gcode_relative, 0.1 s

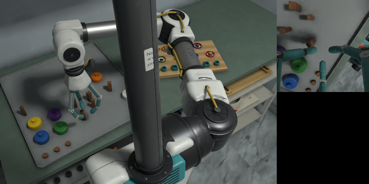R 442 13 88, 0 -1 -100, -100 -4 0, 30, tips 0 -21 200, 18 11 200, -19 11 200. Base. Camera -164 134 836, 59 -33 -74, -49 -87 0

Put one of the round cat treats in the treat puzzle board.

G91 G1 X-8.3 Y19.1 Z-4.8
